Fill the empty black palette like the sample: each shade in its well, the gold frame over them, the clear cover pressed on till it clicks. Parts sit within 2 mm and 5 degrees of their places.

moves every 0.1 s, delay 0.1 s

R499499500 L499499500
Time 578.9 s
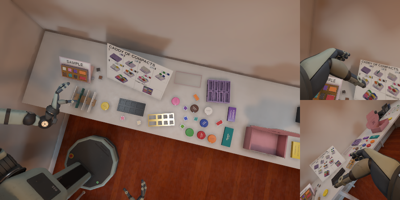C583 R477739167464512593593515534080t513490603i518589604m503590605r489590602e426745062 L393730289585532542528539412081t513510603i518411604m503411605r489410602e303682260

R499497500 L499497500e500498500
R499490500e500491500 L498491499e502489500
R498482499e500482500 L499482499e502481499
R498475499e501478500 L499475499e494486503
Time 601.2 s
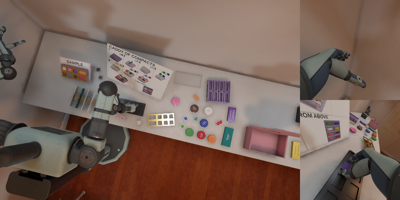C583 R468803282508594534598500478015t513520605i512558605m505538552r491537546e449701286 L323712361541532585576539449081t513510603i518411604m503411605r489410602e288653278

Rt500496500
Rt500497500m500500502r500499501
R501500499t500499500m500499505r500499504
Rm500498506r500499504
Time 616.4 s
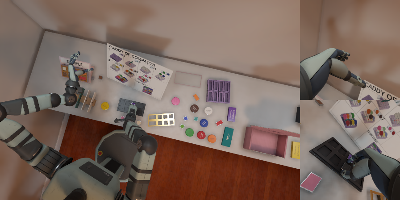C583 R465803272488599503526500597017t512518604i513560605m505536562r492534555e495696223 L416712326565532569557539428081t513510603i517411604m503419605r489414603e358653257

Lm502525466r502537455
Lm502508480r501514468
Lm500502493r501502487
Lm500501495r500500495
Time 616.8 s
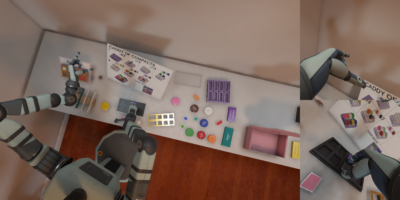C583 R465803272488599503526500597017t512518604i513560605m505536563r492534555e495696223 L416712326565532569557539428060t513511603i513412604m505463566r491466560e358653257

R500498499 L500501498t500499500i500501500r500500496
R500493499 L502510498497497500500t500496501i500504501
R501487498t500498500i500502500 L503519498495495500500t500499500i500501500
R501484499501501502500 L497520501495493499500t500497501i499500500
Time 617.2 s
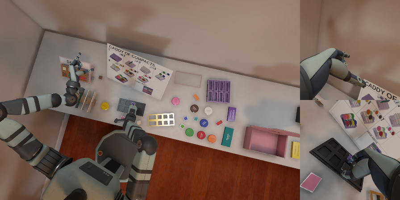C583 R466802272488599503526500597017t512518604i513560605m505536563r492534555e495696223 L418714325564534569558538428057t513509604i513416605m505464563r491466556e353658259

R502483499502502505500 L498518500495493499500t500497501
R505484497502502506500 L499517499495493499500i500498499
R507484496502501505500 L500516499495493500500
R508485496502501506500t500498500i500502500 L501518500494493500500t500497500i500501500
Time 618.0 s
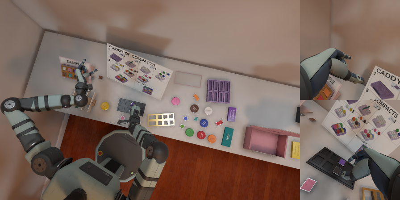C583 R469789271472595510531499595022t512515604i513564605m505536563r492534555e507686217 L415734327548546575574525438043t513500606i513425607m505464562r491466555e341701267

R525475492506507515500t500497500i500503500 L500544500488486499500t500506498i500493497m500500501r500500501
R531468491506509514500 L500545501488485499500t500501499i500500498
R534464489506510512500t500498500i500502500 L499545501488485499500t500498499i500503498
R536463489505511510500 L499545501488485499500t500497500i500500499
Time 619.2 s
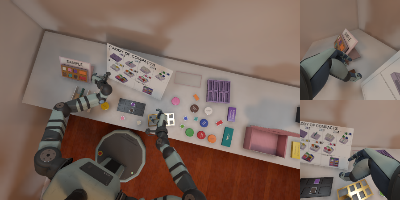C583 R506751262449575543564500577028t513511604i513568605m505536563r492534555e537669176 L412792330507581559599500488030t513491605i513433605m505464562r491466556e375746265

L499511499i500503500
L499504499t500486498i501515497m500500498r500500498
L499502499t500499500i499500500m500500501r500499500
Lt500501500i500496500m500500501
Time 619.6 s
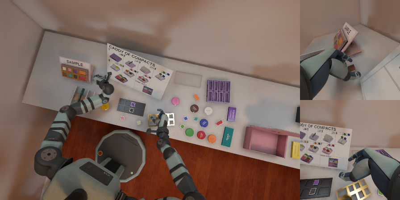C583 R506750261450575543565500576028t513511604i513568605m505536563r492534555e537668175 L411799330505582557600500490022t513485604i513439605m505464562r491466555e379750262

Li499492501m500500501r500500501
Lt500502500
hold
hold
hold
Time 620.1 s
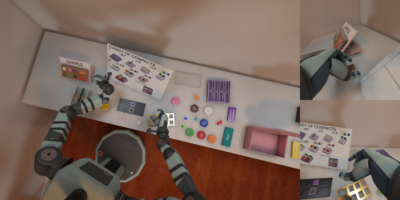C583 R506750261450575543565500576028t513511604i513568605m505536563r492534555e537668175 L412800330506582557600500490024t513486604i512436605m505464562r491466556e379750261

hold
L500498499
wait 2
L500499498
hold
L500499499500501500500
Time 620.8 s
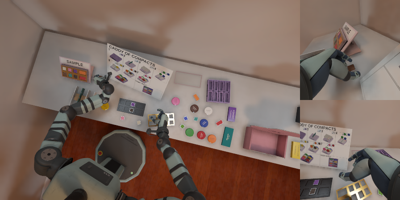C583 R506750261450575543565500576028t513511604i513568605m505536563r492534555e537668175 L412799330506582557600500490024t513486604i512436605m505464562r491466556e379750262

L499499498498503500500
L498499496496505501500
L497498495496506501500
L497498495496507501500
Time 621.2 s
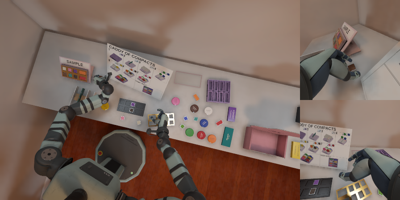C583 R506750261450575543565500576028t513511604i513568605m505536563r492534555e537668175 L412799329507583555599500486024t513486604i512436605m505464562r491466556e377750261

L498499496496506500500
L499499498497504500500
hold
L500499498
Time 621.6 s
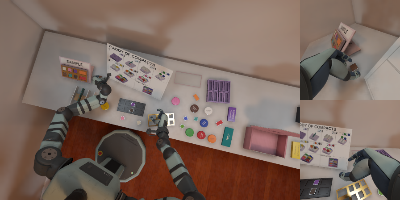C583 R506750261450575543565500576028t513511604i513568605m505536563r492534555e537668175 L411799328511586549598500478024t513486604i512436605m505464562r491466556e374751260

hold
hold
hold
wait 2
L494505501500499500500t500499500i500501500
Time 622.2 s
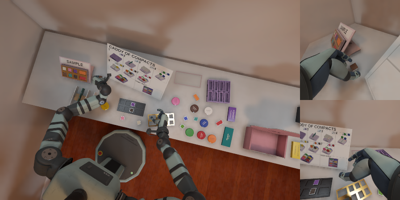C583 R506750261450575543565500576028t513511604i513568605m505536563r492534555e537668175 L411799328511587549597500478024t513486604i512436605m505464562r491466556e374751260

L489511502500497500500i500501500
L489514502
L492514501500498500500
L496512500
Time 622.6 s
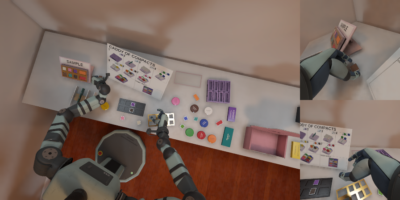C583 R506750261450575543565500576028t513511604i513568605m505536563r492534555e537668175 L407805329510587549598500481022t513485604i512436605m505464562r491466555e375754257

L498510499t500498500i500502500
L500506499t500495500i500505500
L500503499
Lt500496500i500505500
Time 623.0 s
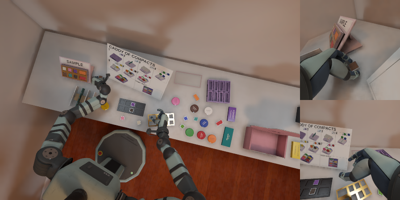C583 R506750261450575543565500576028t513511604i513568605m505536563r492534555e537668175 L407808329509587549598500481018t513482604i513439605m505464562r491466555e376756255

Lt500496500i500505500
Lt499496500i500505500
Lt499496500i500506500
Lt500496500i500506500
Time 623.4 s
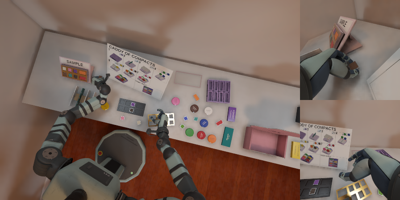C583 R506750261450575543565500576028t513511604i513568605m505536563r492534555e537668175 L407808329509587549598500481013t513478605i513441606m505464562r491466555e376756256

Lt500495499i500507498
Lt501485495i502517494m500500498r500500498
Lt502475490i504526489m500500497
Lt503473489i505527489r500500497
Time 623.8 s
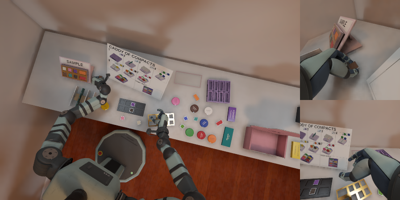C583 R506750261450575543565500576028t513511604i513568605m505536563r492534555e537668175 L407808329509587549598500481011t513477604i514444605m505464561r491466554e376756255

L499500499t503473489m500500497
Lm500500497r500500498
L499499499r500500498
L499494499m500500497r500500498
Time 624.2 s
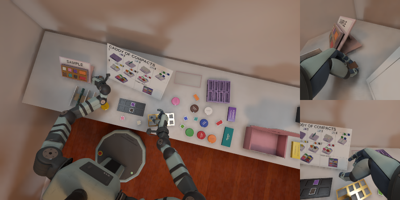C583 R507750261450575543565500576028t513511604i513568605m505536563r492534555e537668175 L407808329509587549598500481010t513476604i512444605m505464558r491466552e376756255

L498486497
L497474490502503500500t502481494i504520493m500500497r500500498
L495467481503506499500t501489497i502513497r500499498
L490469468503509499500t501487496i502514496m500499498r500499498
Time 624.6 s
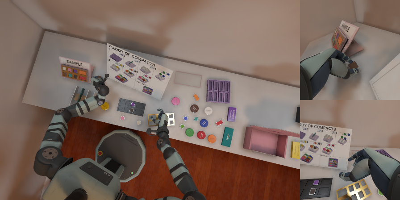C583 R507751262449575543565500576028t513511604i513568605m505536563r492534555e537668175 L406801327511586550598500478010t513476604i513444605m505464554r491466550e371753258

L487473459504512499500t501484495i501517494r500499498
L482476455504513499500t502481494i503520493
L479478456502513499500t502479493i504522492r500499499
L480481460501512499500t502476491i504524491
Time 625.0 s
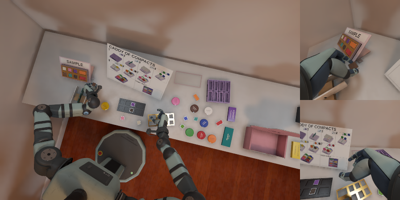C583 R506750261450575543565500576028t513511604i513568605m505536563r492534555e537668175 L401789310521583552592500462011t513477604i512444605m505463553r491465548e351737263

L483484466501510499500t503473489i505526489
L487488475501507500500
L491492483500505500500t502476491i504523491
Lt501485495i503516495m500499499r500499499
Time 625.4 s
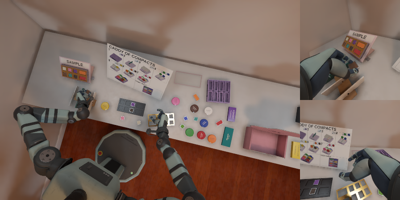C583 R506750261450575543565500576028t513511604i513568605m505536563r492534555e537668175 L394783297529582550586500449010t513476604i512444605m505463553r491464547e336721259

L499499496t500489497i502512497
hold
Lt501488497
hold
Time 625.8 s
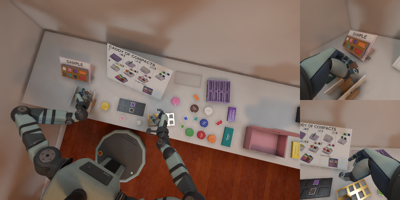C583 R506750262450575543565500576028t513511604i513568605m505536563r492534555e537668175 L394783297529582549586500449012t513477604i512444605m505462552r491463546e335721259

B501496501
B503490503
B505482506
B507474508
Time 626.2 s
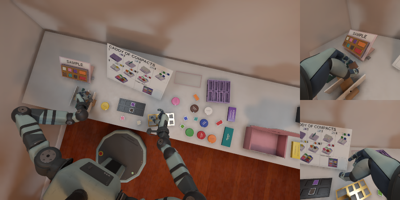C583 R508750261449575542564500577028t513511604i513568605m505536563r492534555e541668175 L396783295529582549586500450012t513477604i512444605m505462552r491463546e338721257

B509467510
B511460512
B513455514
B515449517
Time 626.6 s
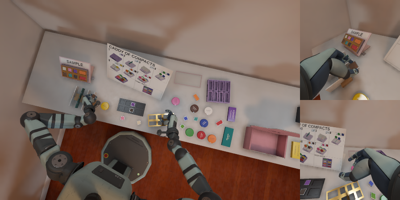C583 R520750260448575541562500578028t513511604i513568605m505536563r492534555e553668174 L406783291527582550588500452012t513477604i512444605m505462552r491463546e348721252

B516444518
B517440519
B518437520
B519434521
